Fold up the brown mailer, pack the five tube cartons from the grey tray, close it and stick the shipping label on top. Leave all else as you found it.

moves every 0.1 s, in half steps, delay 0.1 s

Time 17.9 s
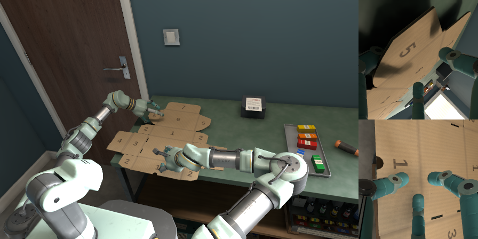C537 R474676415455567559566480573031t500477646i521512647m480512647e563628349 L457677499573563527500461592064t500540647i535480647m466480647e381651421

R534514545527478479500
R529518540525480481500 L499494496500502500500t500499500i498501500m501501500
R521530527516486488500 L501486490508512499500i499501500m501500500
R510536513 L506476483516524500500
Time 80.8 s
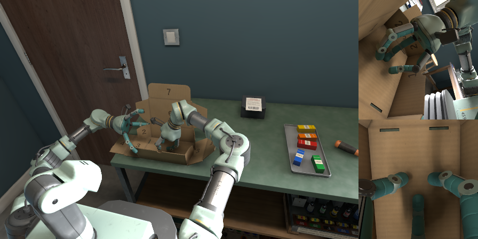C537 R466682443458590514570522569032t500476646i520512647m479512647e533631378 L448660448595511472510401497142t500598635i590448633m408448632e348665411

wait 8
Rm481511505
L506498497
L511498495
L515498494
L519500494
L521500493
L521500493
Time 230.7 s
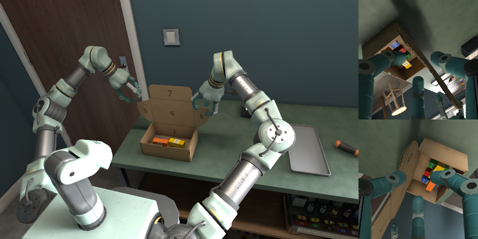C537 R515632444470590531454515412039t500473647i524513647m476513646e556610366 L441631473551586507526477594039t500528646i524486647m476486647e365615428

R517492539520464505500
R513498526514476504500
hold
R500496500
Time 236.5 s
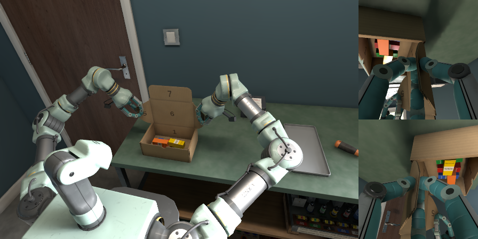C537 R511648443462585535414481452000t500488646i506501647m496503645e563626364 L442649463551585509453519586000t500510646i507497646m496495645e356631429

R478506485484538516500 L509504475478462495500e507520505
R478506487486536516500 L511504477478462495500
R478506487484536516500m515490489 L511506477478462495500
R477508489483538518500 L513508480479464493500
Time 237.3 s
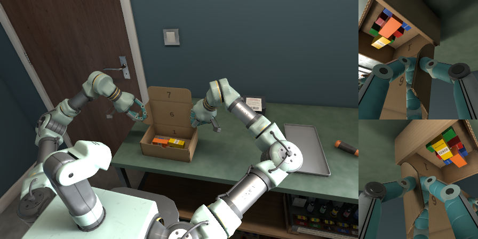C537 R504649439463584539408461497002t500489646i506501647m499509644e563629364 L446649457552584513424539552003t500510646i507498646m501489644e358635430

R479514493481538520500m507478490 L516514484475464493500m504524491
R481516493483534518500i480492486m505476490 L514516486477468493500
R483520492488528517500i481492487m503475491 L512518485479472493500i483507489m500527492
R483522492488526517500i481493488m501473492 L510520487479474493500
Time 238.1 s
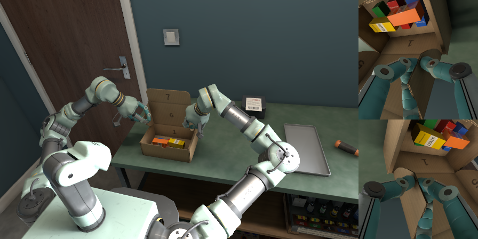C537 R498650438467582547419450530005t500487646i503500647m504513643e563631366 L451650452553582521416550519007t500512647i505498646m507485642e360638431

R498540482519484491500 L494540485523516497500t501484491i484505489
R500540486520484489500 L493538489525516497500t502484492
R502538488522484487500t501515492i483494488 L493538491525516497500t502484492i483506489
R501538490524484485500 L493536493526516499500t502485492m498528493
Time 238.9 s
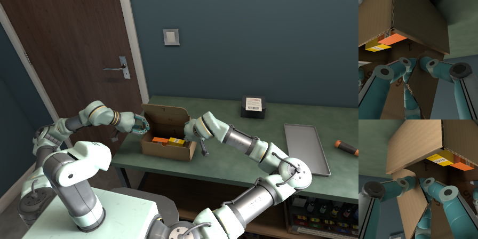C537 R497660433473567569406466496002t500488646i503501647m502512644e570642356 L448660448561567542424534555004t500511646i505497646m502487644e348650427

Rt500508497i489494493m503486496 Lt500492496i491506493m502515496
R502512500498498500500t500505499i493496496m499488498 Lt500495498i495504496m498513498
Ri493495495 L498508502
Rt500505498i493495495
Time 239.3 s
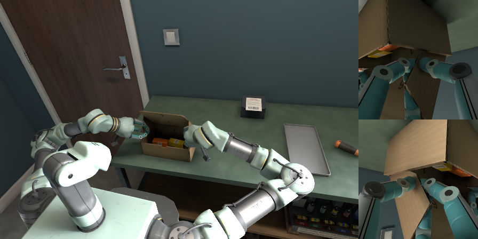C537 R497662432473565571405470491004t500488646i503503647m500514646e570643355 L448662447562565544426530560005t500510646i505496646m501486645e347651426

Rm502488497
Rt500502499i498498497m499490498
Rt500496500i507503499m491494500
Rt500493501i513506500m486497501
Rt500492501i514506500m486498500
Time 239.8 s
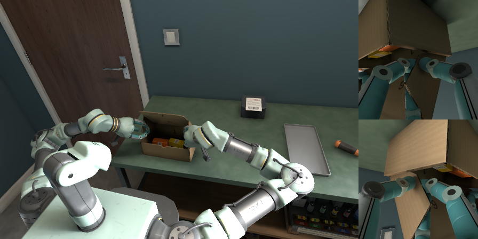C537 R497663432473565571405470491010t500485646i507505646m492512646e570643355 L448662447562565544426530560005t500511646i505495646m499486645e347651426

Rm488498500
Rt500498500m491499500
Rm493497500
Rm494496500
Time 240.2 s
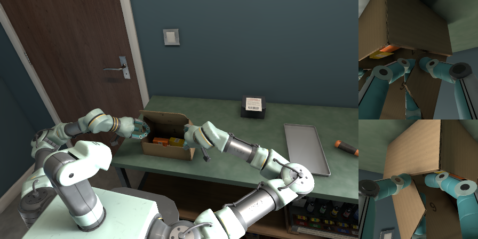C537 R497663432472566570405470491025t500480646i517510646m483513646e570643355 L448662447562565544426530560005t500511646i505495646m499486645e347651426

R502498500
Rt500502499i497498499m501497499
Rt500506498i493496497m507496497
Rt500507497i491494496m510494496
Rt500504499i495497498m506496498
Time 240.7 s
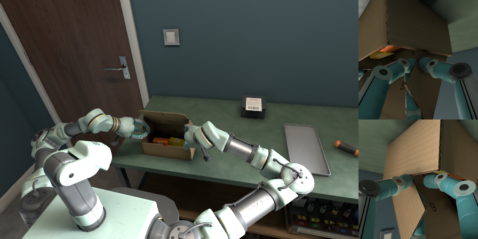C537 R497663432472566570405470491015t500485645i512507644m486510644e570643355 L448662447562565544426530560005t500511646i505495646m498486645e347651426

R501496496502498502500t500495502i505503503m497500503
R495486475511492506500m494501504
R490476452521488509500t500494502m493500503
R486466436525486509500t500498501m495498502
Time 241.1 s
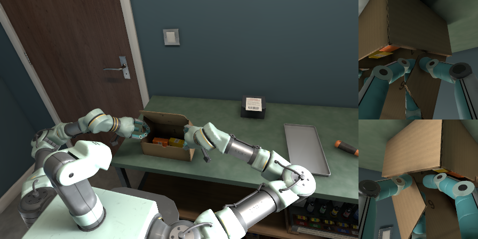C537 R496661429468561573406468486023t500480647i516509647m483511647e572645351 L448662447562565544426530560005t500511646i505495646m498486645e347651426

R489464434523484509500t500496500i504503500m494500501
R505466450519478511500t500491500i509505500m492504500
R524470469516470514500m495505499
R537470481516464518500
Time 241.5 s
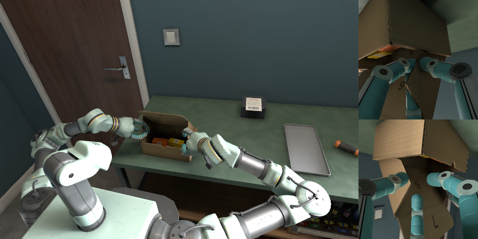C537 R496656420457550575410466472035t500474647i521512647m476512648e576647342 L448662447562565544426530560004t500511646i505496646m498487645e347651426

R540470485517464521500
R537466493517464521500e510510437
R530464500518466519500e505514464
R523462509518466519500e499520494
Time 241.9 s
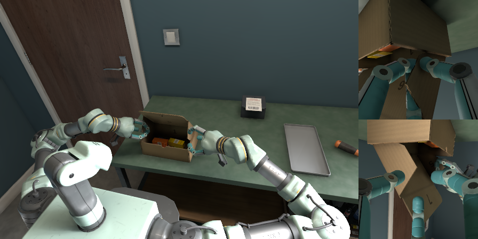C537 R503649417433534566426459447042t500471647i525514647m475515647e580651324 L448662447562565544426530560004t500511646i505496646m498487645e347651426

R514460514518464519500
R509458521517464521500
R502458527517462521500
R500456530518464519500
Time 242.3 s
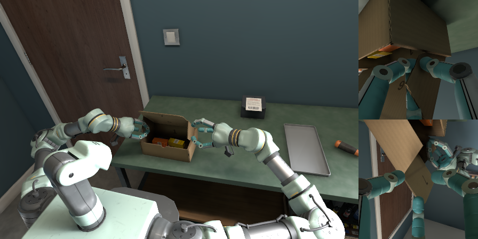C537 R506642421417519552445458428042t500471647i525514647m475515647e578657330 L448662447562565544426530560004t500511646i505496646m498487645e347651426

R498456532518464519500
R500456532518464519500
R498460530518466519500
R499472520513478512500
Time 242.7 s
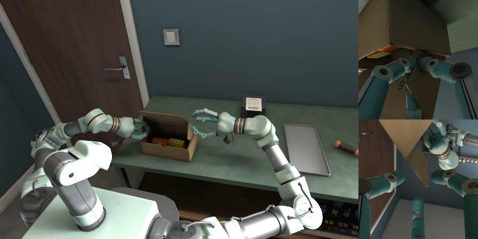C537 R506634426406503533469461413042t500471647i525514647m475515647e573663345 L448662447562565544426530560004t500511646i505496646m498487645e347651426

R497484508
hold
R498496498500500500500
hold
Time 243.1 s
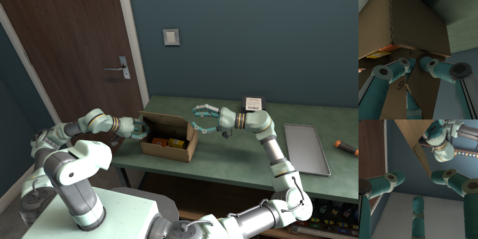C537 R505632427404500529473463411042t500471647i525514647m475515647e571663348 L448662447562565544426530560004t500511646i505496646m498488645e347651426

hold
R473500502
R449500505502502500500
R430500507502504500500
R434500507502506498500
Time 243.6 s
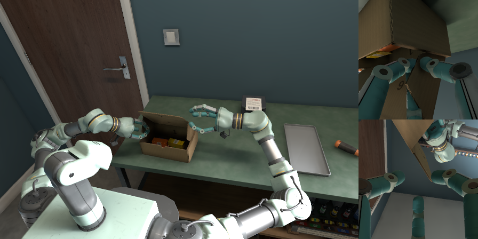C537 R500632428404500529473463411042t500471647i525514647m475515647e570664350 L448662447562565544426530560004t500511646i505496646m498488645e347651426

R455500504
R478498501
hold
Rt500505500i496498500m504497500 Lm503510497
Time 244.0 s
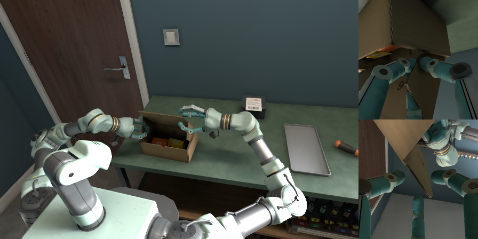C537 R493632429405500531471464411042t500471647i525514647m475515647e569664352 L448662447562565544426530560004t500511646i505496646m498488645e347651426

Rt500506500i495497500m505497500 Lt500497499i499502498m500508499
Ri495497500m505497500 Lt500504500i506497500m493504500
Rt500506500i495497500m505497500 Lt500508500i511495500m488501500
Rt500505500i495497500m505497500 Lt500508501i511495501m487501501
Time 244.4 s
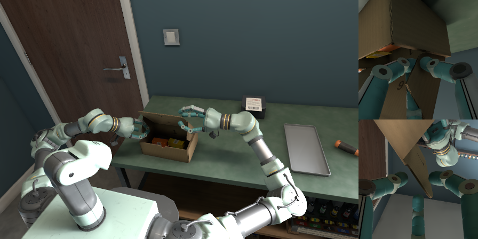C537 R493632429405500531471464411032t500476647i521512647m479512647e569664352 L448663447562565544426530560008t500514646i508495646m494488646e347651426

Rt500506500i495497500m505497500 Lt500506501i508496501m489499501
Rt500506500i495497500m506497500 Lt500502500m491501500
Rt500505500i495497500m506497499 Lm493502500
Rt500506500i495497500m507497499
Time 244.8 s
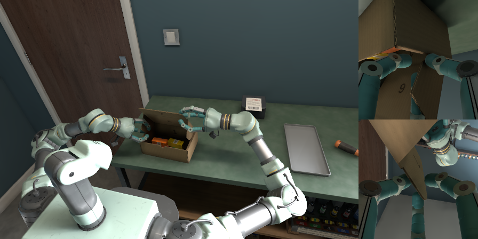C537 R493632429405500531471464411019t500483647i515509647m484509648e569664352 L448663447562566543426531560025t500520647i517490647m482489646e347651426

Rt500506500i494497500m507497499 Lm498502501
Rt500506499i494497499m506497499
Rt500506499i494497499m506497499 Lm501501500
Rt500501499i498499499m506497499 Lm502501500
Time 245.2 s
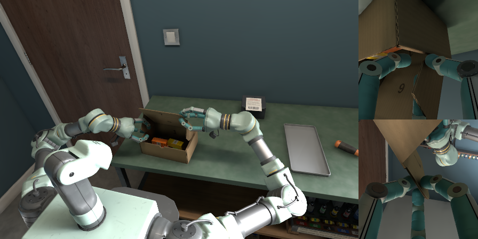C537 R493632429405500531471464411007t500489647i509506647m489506647e569664352 L448663447562566543426530560026t500520646i517490647m479490647e347651426

Ri499499499m506497499
Rt500502499i497498498m503499498 Lm503501500
Rt500511495i485491492m513494492
Rt500520489i475485482m523488483 Lm503501499
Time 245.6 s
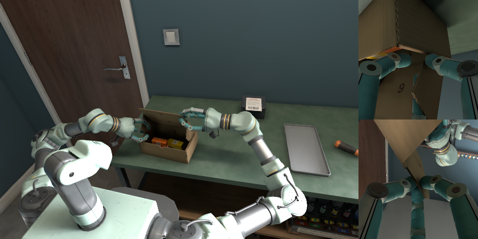C537 R493632429405500531471464411002t500491646i509505647m492503647e569664352 L448663448562566543426530560025t500520646i517490647m481490647e347651426

Rt500524485i469482474m529485476 Lm503501499
Rt500520487i472483477m525488480
Rt500515491i478486483m519491486
Rm520490485
Lm501500500
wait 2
L491484477507510491500
L482472455513518482500
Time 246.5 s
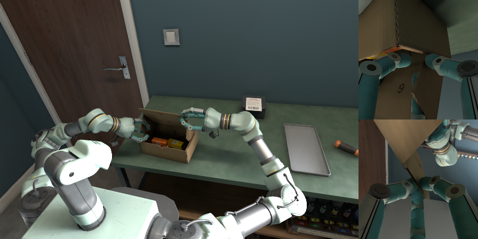C537 R493632429405500531471464411000t500493646i508505647m494502646e569664352 L448663447562566543426531560023t500520646i517490647m483490646e346652426

L476462438517520478500
L470462441515518482500m499500500
L451470475514520500500
L427480514512522518500t500504500i503498499m495498500
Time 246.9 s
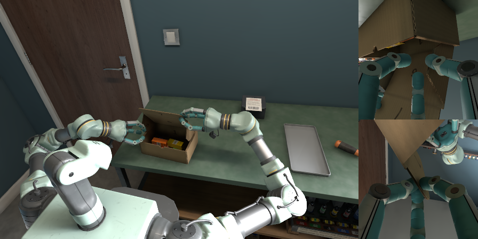C537 R493632429405500531471464411000t500493646i508505647m494502646e569664352 L443657438574554540438532571023t500520646i517490647m484490646e335654419

L421484546512524530500t500513500i511494499m489494500
L431480559512524532500t500520500i518490500m482490500
L458474571514526532500t500525500i522487500m478487500
L481470582514526532500t500526500i524486500m476486500
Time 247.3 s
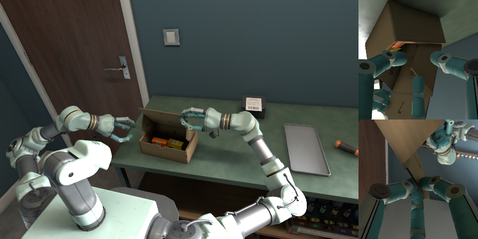C537 R493632429405500531470464411000t500493646i508505647m494502646e569664352 L430654446569563534445516582052t500535647i529483647m471484647e328648415

Rt500514492m521490484 L502468589514526534500
L516468591514524534500t500510500m489494500
Rt500515491i477485482m523490483 L538474580516524534500
Rt500517489i474484479m525488480 L556484566516524532500
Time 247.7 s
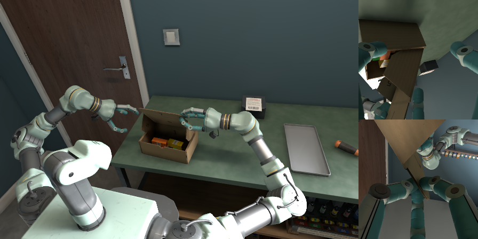C537 R493632429405500531471464411000t500493646i508505647m494502646e569664352 L430649462560574529458499591097t500557647i549472646m451472647e340638423

Rt500519488i472482476m528487477 L578496551516524532500
Rt500520487i471482475m529486475 L591502541516524532500
Rm527486477 L600506534516524534500
L601506530514524534500
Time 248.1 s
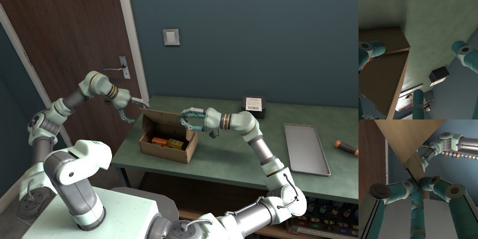C537 R493632429405500531471464411000t500493646i508505647m494502646e569664352 L445649472548583527475483595099t500558647i550472646m450471647e361628430

L601508528514524532500
L600508521514524532500
L602512510516524532500
L601514497516524532500
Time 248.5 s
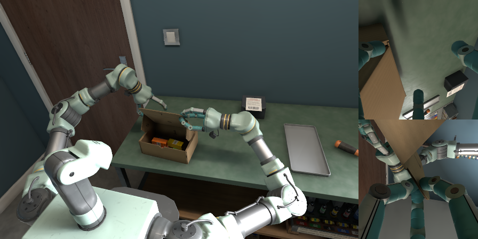C537 R493632429405500531471464411000t500493646i507505647m494502646e569664352 L463651477534590528495472596099t500558647i550472646m450471647e385620432

L603518486514524530500
L601518481514524530500
L602520477514524532500
L596518479514522530500
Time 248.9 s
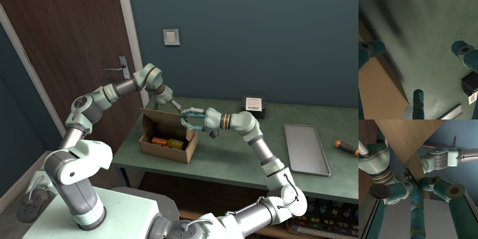C537 R493632429405500531471464411000t500493646i507505647m494502646e569664352 L482655475520593532517465592099t500558647i550472646m450471647e410615428

L565512484509516521500
L527504492
hold
R494498499500500500500
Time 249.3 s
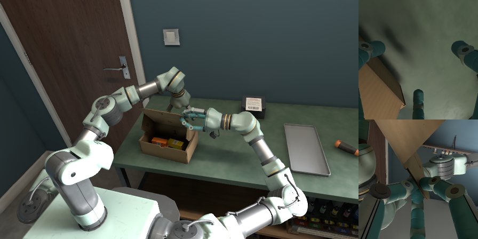C537 R493632429405500531471464411000t500493646i507505647m494502646e569664352 L493657473511593535530463588099t500558647i550472646m450471647e423615423

hold
Rt500517489i473483477m524487480
Rt500514492i477485482m521489484
Rt501518489i473483477m525487480 L499504494
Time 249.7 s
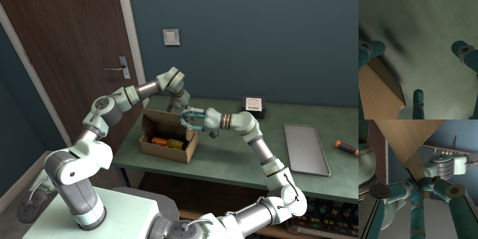C537 R493632429405500531471464411000t500493646i507505647m494502646e569664352 L493657473511593535529463588099t500558647i550472646m450471647e423615423

Rt501520487i470482474m527486477 L497516490500504500500
L498526484500506500500
L498532482500508498500
L497532479
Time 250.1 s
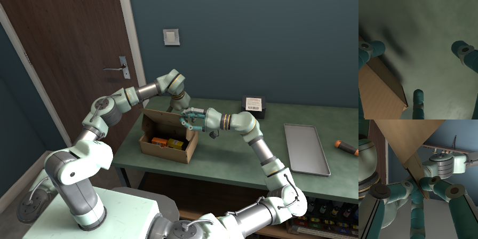C537 R493632429405500531471464411000t500493646i507505647m494502645e569664352 L493661471512593535532463587099t500558647i550472646m450471647e420617425

L495532479500504500500
R497500496508500497500t501515492i476485482m521489484 L494524483
R495504491523502491500t501513493i478486483m520490486 L495512489
R494508487536502487500t501514492i477485482m521490484
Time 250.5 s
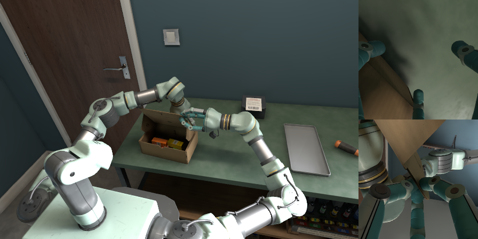C537 R493632429405500531470466411000t500493646i507505647m494502646e569665352 L493666468513593535534463586099t500558647i550472646m450471647e418619426

R492510485540504485500t501517489i474483478m524488481
R492510485542504485500t500521486i472482476m527487478
R492510485542504485500t500522485i471481475m528487477
R492510485543502484500i472481475m528487476
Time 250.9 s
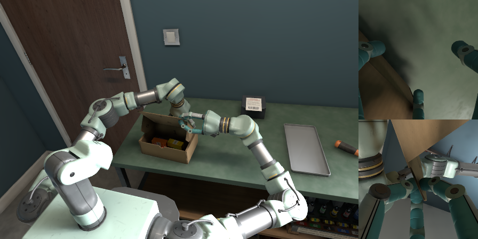C537 R492634427406500533467490406000t500493646i507506646m493501646e569667350 L493667468513593535534463587099t500558647i550472646m450471647e417620426

R492510485543502484500
R492510485543504484500m529488476
R492508485542504485500m528488477
R492510485543502484500
